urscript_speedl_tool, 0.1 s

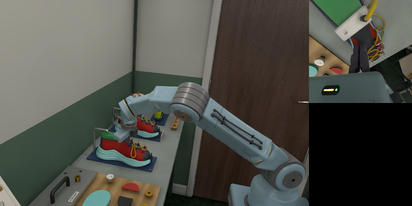R -93 511 909, -7 95 29, 55 -21 81, 2. Camera 630, 2 33 94, 100 -7 0

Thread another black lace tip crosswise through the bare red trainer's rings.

speedl(in_tool([0.000, 0.000, 0.000, 0.00, 0.00, 0.00]), a=5)
rq_move(255)
